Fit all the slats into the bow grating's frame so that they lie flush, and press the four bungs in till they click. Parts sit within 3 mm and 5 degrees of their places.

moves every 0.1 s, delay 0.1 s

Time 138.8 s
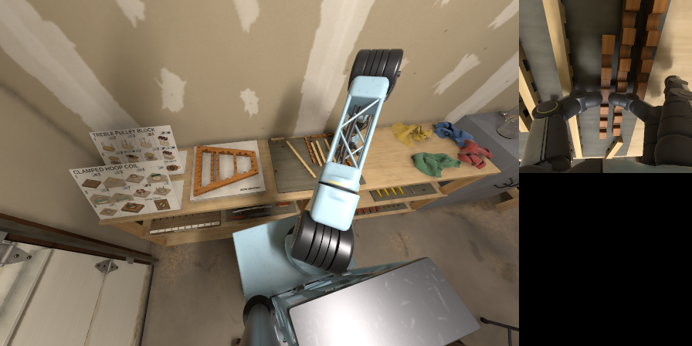C558 R634725431506600500599494510008t500483658i530605672m500515661r470606671e580568376 E484557

R498472500i500501499r500496502
R495465499i500499500
R483464498r500498500
R470469496i500496502r500498501
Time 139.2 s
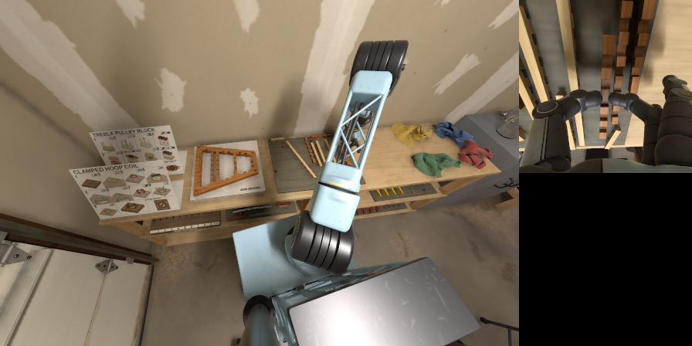C558 R633713431506600501599494510008t500483658i530602673m500515661r470599675e575558371 E484557

R452479494
R440489492500499499500i500496502r500497501
R433495491
R432496491499499499500
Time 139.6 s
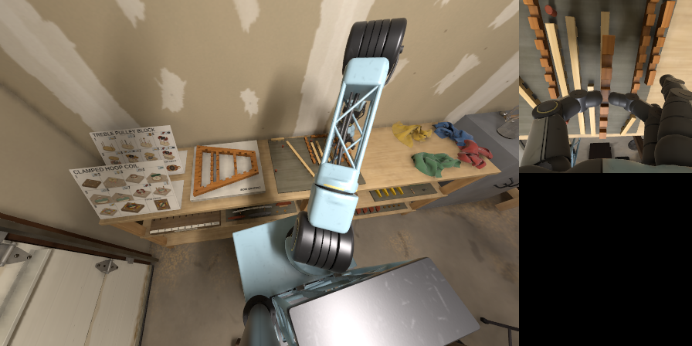C558 R615706429506600501599494510008t500483658i530599675m500515661r470597676e564550369 E484557

R432496491499500499500e457484494
R432497491499500499500
R433496491500500499500
R433497491499499499500
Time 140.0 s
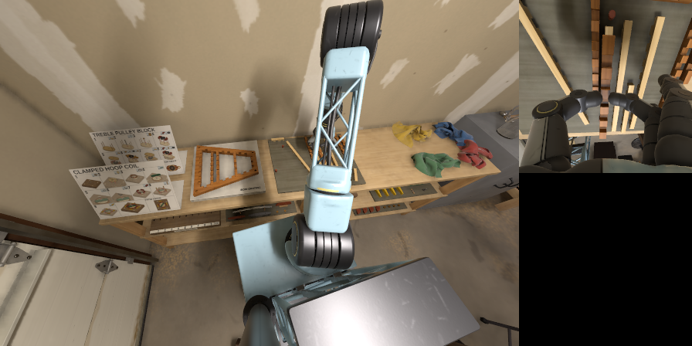C558 R587704425508600501599492510008t500483658i530597676m500515661r470595676e546543366 E484557

R433497491
R432498491500500499500
R433498490500500499500
R433498491
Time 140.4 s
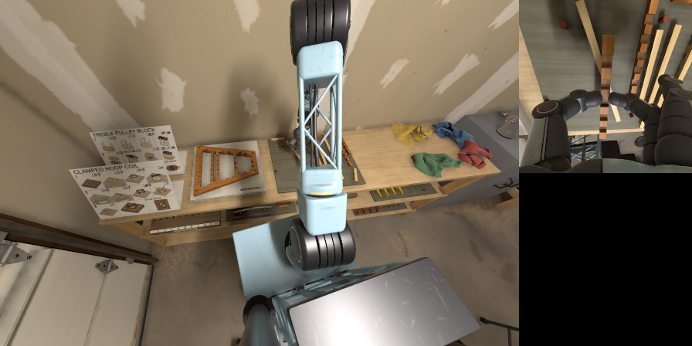C558 R559703422510600501599490511008t500483658i530597676m500515661r470595676e526539362 E484557

R433500491499499499500
R433501491
R432501491500500499500
R432501491500500499500
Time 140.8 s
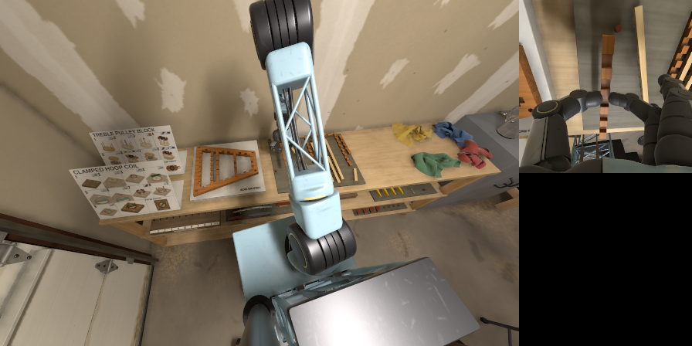C558 R531703418511599501599489512008t500483658i530597676m500515661r470595676e506538356 E484557

R433502491500499499500
R433503491500499499500
R433503491
R433504490500500499500
